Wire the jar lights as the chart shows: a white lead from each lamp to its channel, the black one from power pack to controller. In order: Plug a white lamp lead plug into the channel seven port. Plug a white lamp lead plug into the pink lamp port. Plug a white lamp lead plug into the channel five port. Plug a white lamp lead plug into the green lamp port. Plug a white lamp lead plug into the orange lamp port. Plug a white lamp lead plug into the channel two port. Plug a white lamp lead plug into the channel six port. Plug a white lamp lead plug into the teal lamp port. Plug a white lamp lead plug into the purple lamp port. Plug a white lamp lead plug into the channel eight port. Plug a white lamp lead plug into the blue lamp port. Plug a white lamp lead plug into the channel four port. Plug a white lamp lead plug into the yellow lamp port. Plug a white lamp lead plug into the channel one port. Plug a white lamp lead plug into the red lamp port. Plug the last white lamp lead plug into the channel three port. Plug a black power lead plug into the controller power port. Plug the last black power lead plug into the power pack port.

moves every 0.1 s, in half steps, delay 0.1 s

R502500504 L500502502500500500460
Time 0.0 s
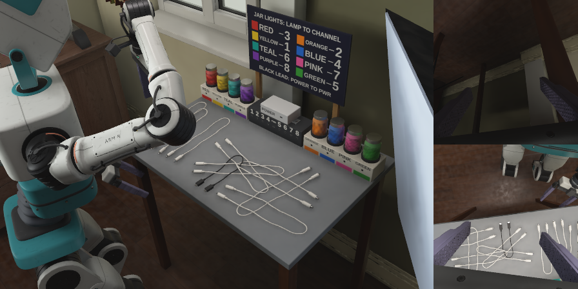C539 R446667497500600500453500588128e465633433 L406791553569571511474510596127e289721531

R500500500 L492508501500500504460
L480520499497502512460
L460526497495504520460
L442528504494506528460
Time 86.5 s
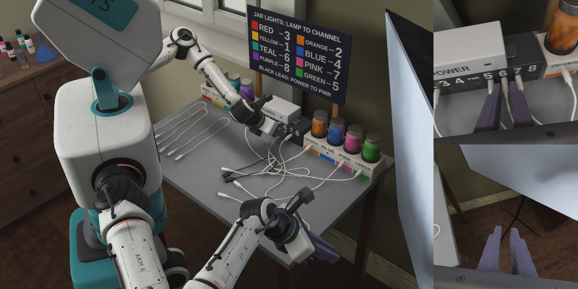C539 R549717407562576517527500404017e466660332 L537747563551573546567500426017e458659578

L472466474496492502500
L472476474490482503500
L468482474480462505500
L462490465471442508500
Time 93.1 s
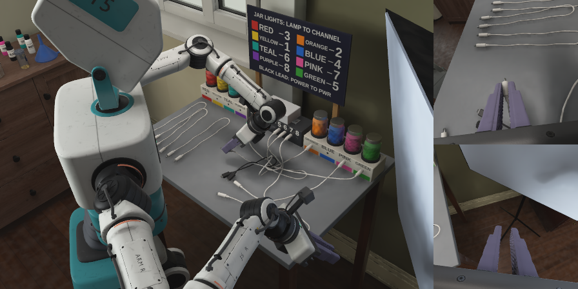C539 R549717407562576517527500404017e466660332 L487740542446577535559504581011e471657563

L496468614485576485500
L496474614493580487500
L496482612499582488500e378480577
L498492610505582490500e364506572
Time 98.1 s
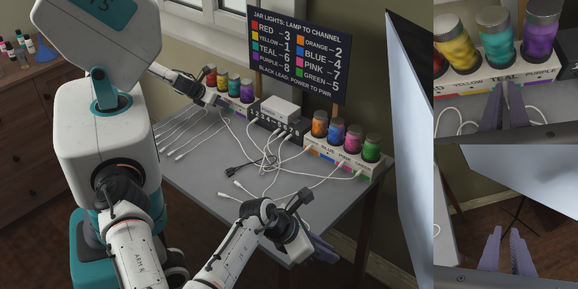C539 R548717406562576517527500404017e466660332 L488748617552570550569500427011e390664596

L500500498500500498500
L498502496
hold
hold
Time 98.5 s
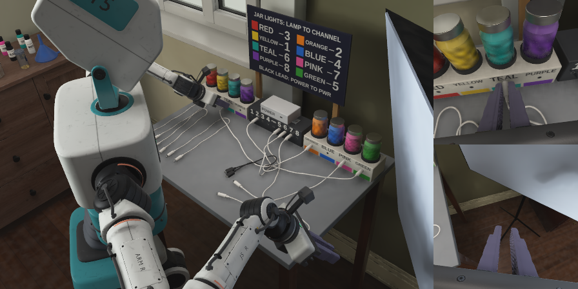C539 R549717407562576517527500404017e466660332 L488748617553569550569500428011e389664596

L500502496498500500510
L498502496498500500506
hold
hold
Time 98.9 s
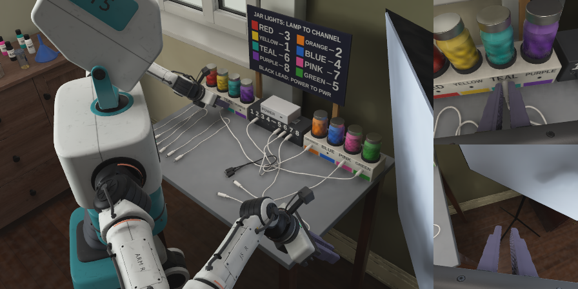C539 R549717407562576517527500404017e466660332 L488749617553569550569499428020e389664596

L500500500
hold
L498496498
L494492496
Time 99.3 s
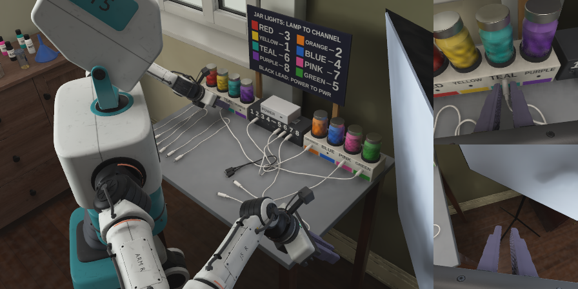C539 R549717407562576517527500404017e466660332 L488749617553569550569499428017e389664596

L487482487
L478470478
L472466476496496500500
L474474476486488499500
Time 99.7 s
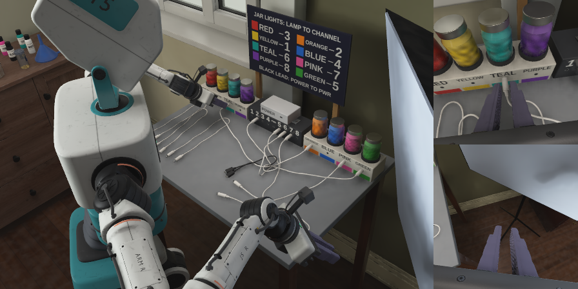C539 R549717407562576517527500404017e466660332 L485745614553569550569499428017e384663595

L476484476472476498500
L474494476456460497500
L472500472446446496500
L468500470440436498500
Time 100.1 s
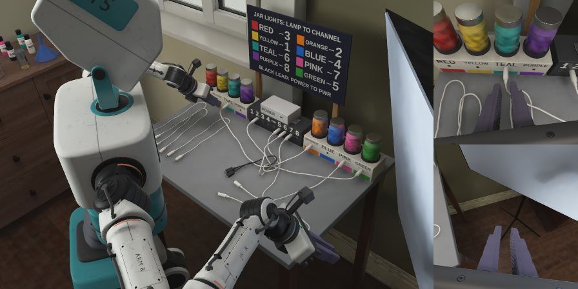C539 R549717407562576517527500404017e466660332 L478741607544580542584481449017e379663593

L464502465440428502500
L463502463443424506500
L463502459449422512500
L465502459453420517500
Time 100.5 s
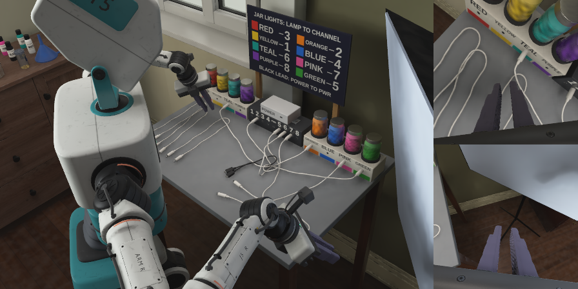C539 R549717407562576517527500404017e466660332 L470741600524594522595472512017e381663594

L465502459458418521500
L463502459462418525500
L463502457468418530500
L465502455473416534500
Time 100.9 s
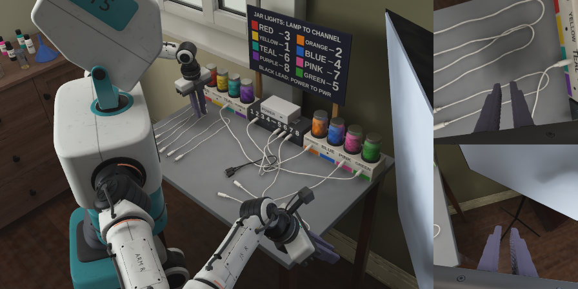C539 R549717407562576517527500404017e466660332 L464741592504600502575495566017e386662595

L467502455479416539500
L467502455483418545500
L467504455486420549500
L469504458492422552500
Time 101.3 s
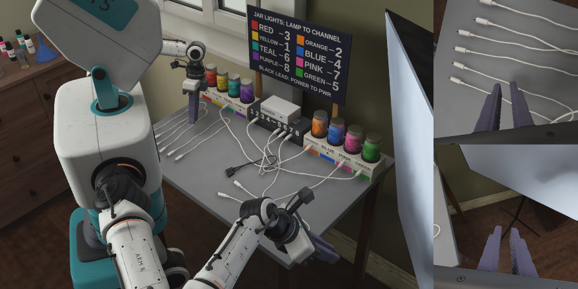C539 R549717407562576517527500404017e466660332 L455742580479595477510525596017e397662597

Re500502500 L471504458496426556500e550498504
L473504458500430560500
L479502462504440556500
L480504468506452551500
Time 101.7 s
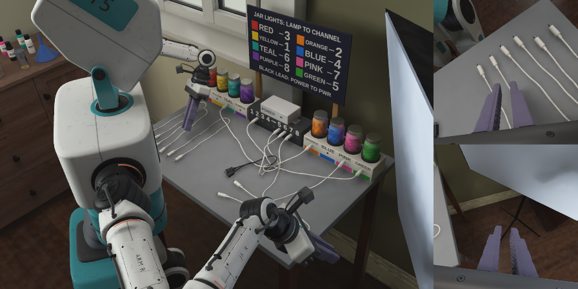C539 R549717407562576517527500404017e466660332 L450742572461582459454521586017e406662598

L486502479505466536500
L493500489503482520500
L498500496501492508500
hold
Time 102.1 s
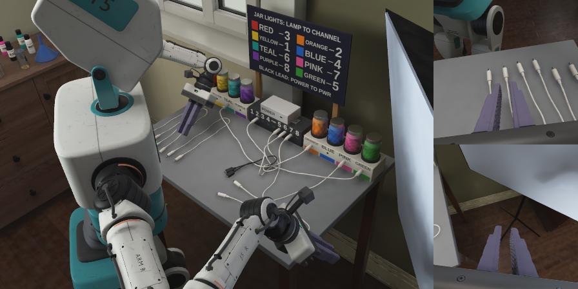C539 R549717407562576517527500404017e466660332 L447743567451571449429501570017e412663598

L500502500
hold
hold
L494502496500500500510
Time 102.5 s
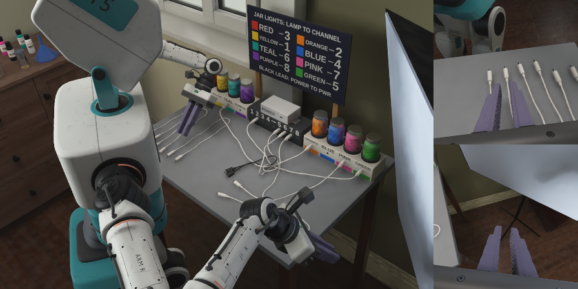C539 R549717407562576517527500404017e466660332 L447743567451571449428500570017e412663598

L489508489
L476520478
L464530467
L459538461500498500500
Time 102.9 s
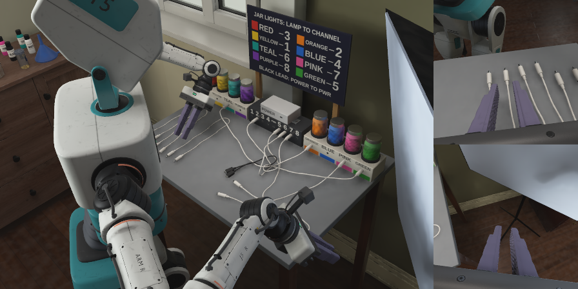C539 R549717407562576517527500404017e466660332 L443746563451571449428500570027e408664598

L461540463
L472534474500498500500
L485526485
L494516494
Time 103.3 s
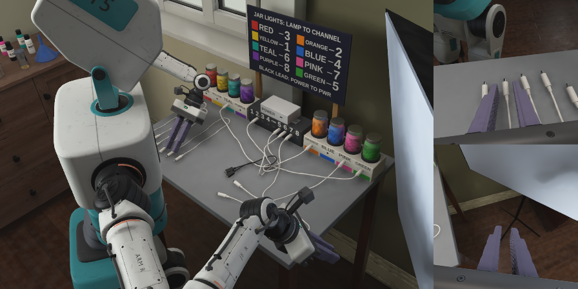C539 R549717407562576517527500404017e466660332 L436754556451571449427500569027e406666598

L498508498
hold
hold
L500500502500500500474
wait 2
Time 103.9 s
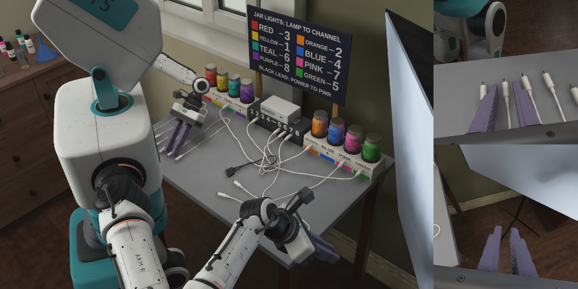C539 R549717407562576517527500404017e466660332 L435755556451571449428500569026e406666598

hold
hold
hold
L500496498
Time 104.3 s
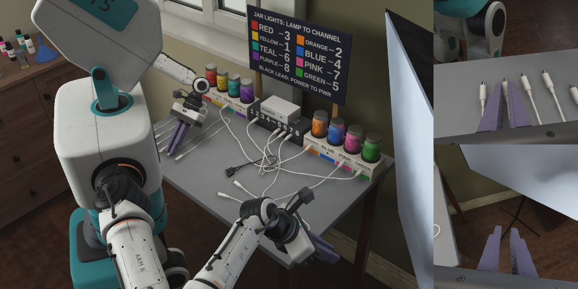C539 R549717407562576517527500404017e466660332 L435755556451571449428500569011e406666598

L500488500
L500472500
L500454500
L504448504498506494500
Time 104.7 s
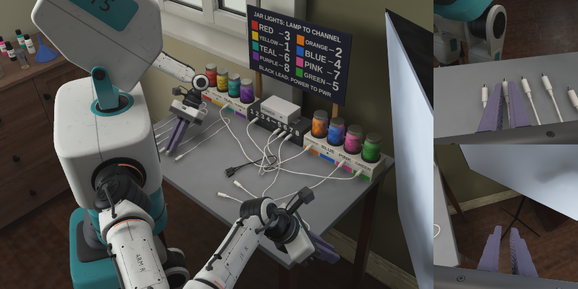C539 R549717407562576517527500404017e466660332 L435749556452571449427500569011e403665598

L511454509497514484500
L521462518496528470500
L532464528493546455500
L543464539494560445500
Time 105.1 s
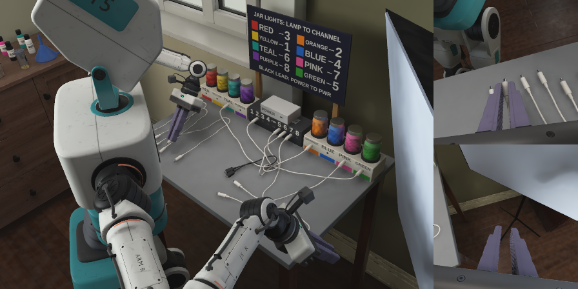C539 R549717407562576517527500404017e466660332 L440740560459580456446517583010e397663597

L551464544498570440500
L553466544502576442500
L553470544506580446500
L555476546512582449500
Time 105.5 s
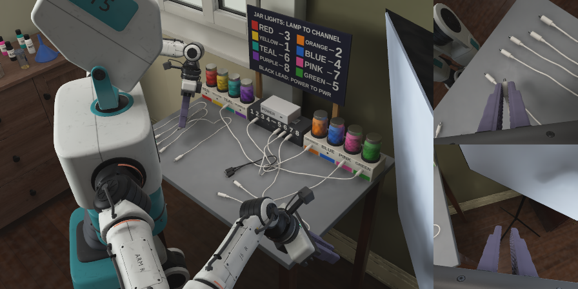C539 R549717407562576517527500404017e466660332 L450733569476593474501528596010e393662597

L557480546515584453500
L559484546521586459500
L561492547527586464500
L561498545532586468500
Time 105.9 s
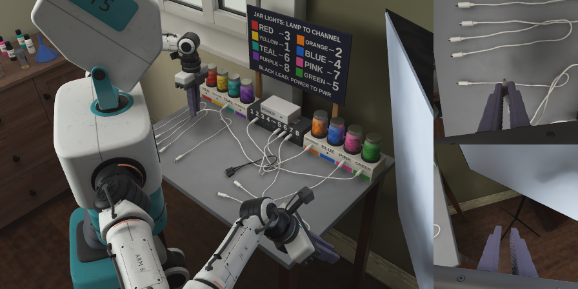C539 R549717407562576517527500404017e466660332 L464729580501600499571500570010e389661596

L561502543538586473500
L561508543544586479500
L561512543547584483500
L561518539551582488500
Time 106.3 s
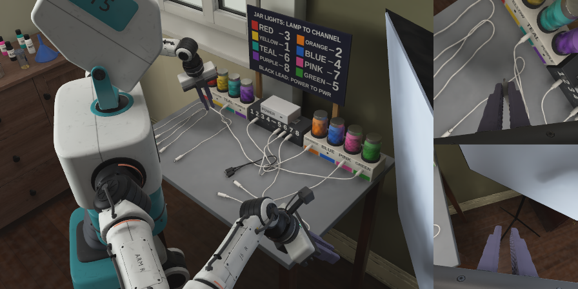C539 R549717407562576517527500404017e466660332 L478730590524595522596474507010e389661596

L561524539557578492500
L560528534560574498500
L556530532562568503500
Re500502500 L546536527554554504500e532502504
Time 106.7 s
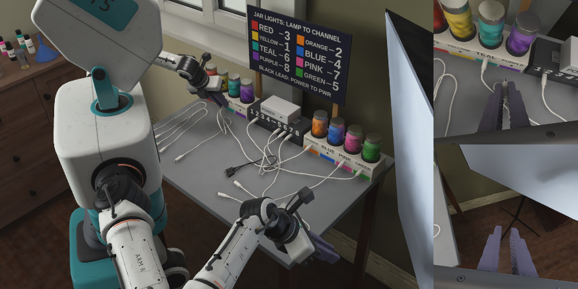C539 R549717407562576517527500404017e466660332 L491736598544579542582485444011e394663597

L531544518540538503500e534500504
L521546514526524502500
L510548507
L506536504502502500500
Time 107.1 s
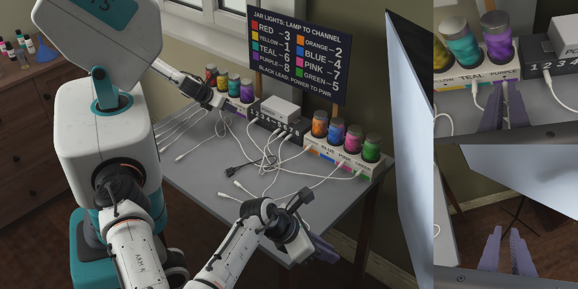C539 R549717407562576517527500404017e466660332 L496745601551571549569500428010e400663598

L506520506
L504508506
L502502504
L502500502
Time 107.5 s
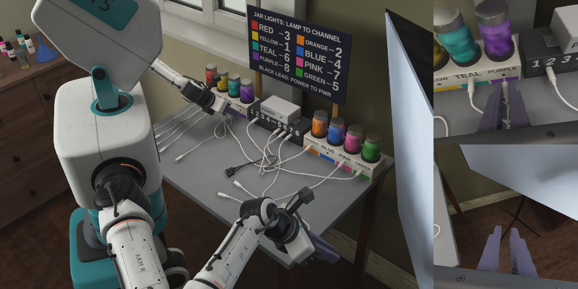C539 R549717407562576517527500404017e466660332 L497748602551571549569500428011e403664598

hold
hold
hold
L504500504
L506500506502502500500
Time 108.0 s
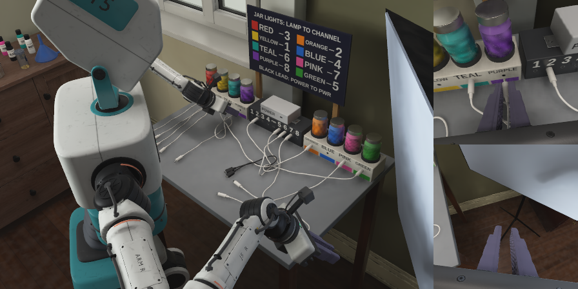C539 R549717407562576517527500404017e466660332 L497748603551571549569500428011e403664598

L508498507
L507498509
L511496513
L515494517502500498500
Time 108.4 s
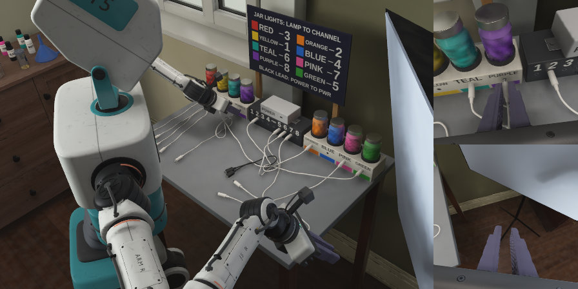C539 R549717407562576517527500404017e466660332 L499748604551571548568500427011e403664598

L518492521504498496500
L522490524
L522490526506498494500
L516490521506500494500
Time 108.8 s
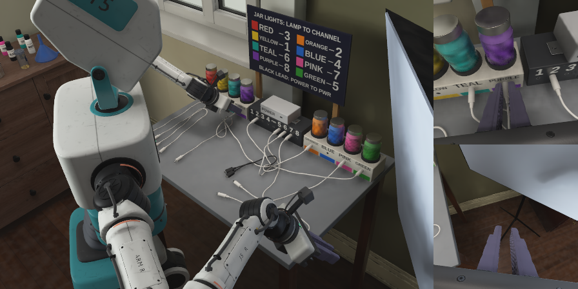C539 R548717406562576517527500404017e466660332 L500748606551571548569501427011e404664598

hold
L517490519
L511494513504500494500
L506498504502500496500
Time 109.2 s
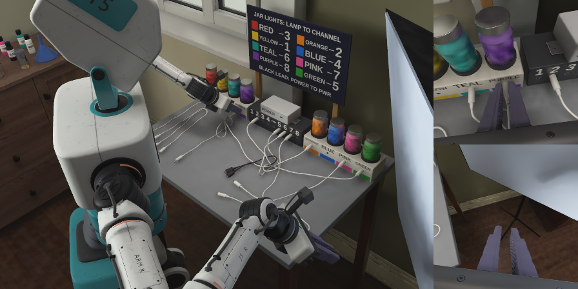C539 R548717406562576517527500404017e466660332 L500748606551571548568500427011e404664598

L502500500500500498500
L498502496
hold
L498502496
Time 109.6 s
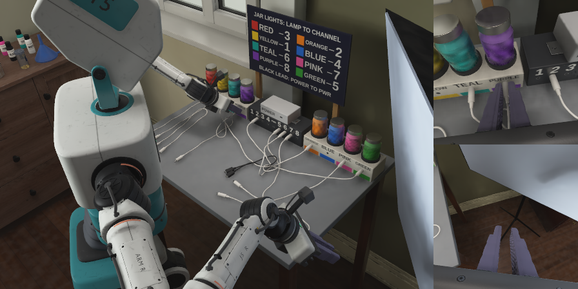C539 R549717407562576517527500404017e466660332 L500748606552570549569500427011e404665598

hold
hold
L498502496498500502510
L498502496498500502506
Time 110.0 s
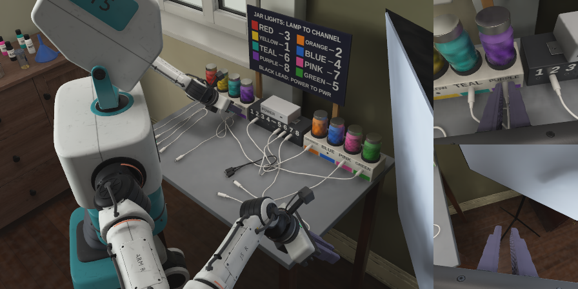C539 R549717407562576517527500404017e466660332 L500748606551571549569500427011e404665598

hold
hold
hold
hold
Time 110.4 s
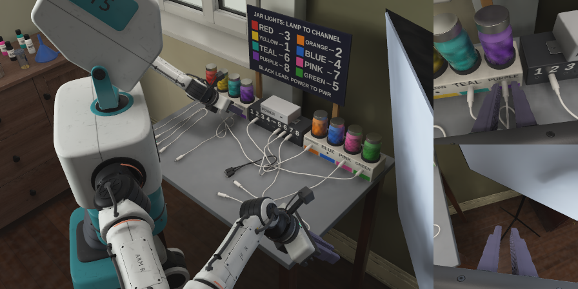C539 R549717407562576517527500404017e466660332 L500748605551571548569500427017e404665598

L498500500
hold
L498498498
L494492494
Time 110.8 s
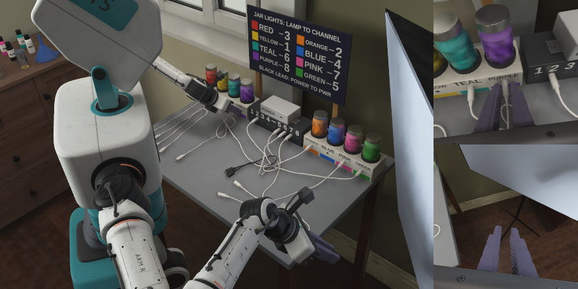C539 R549717407562576517527500404017e466660332 L499748605551571548569500427017e404665598

L487482487
L478468478
L472466476496496500500
L474474478488490499500
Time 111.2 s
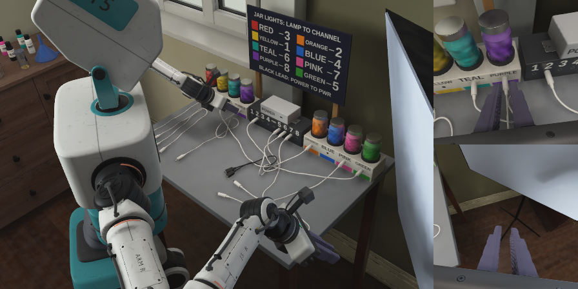C539 R549717407562576517527500404017e466660332 L495742601551572548569499428017e398664597

L475484480474476498500
L471494480458458497500
L468498474446444496500
L464500471442434500500
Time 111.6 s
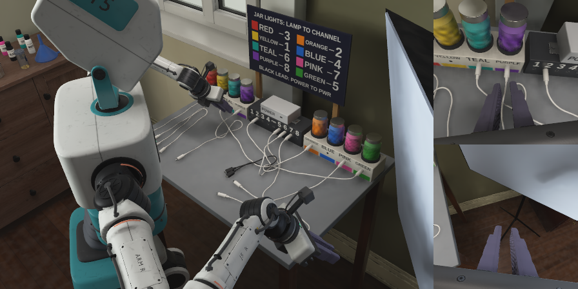C539 R549717407562576517527500404017e466660332 L489740596540583538587479455017e395662597

L462502469444428504500
L460502467447424508500
L460502465451422510500
L458502465455420515500
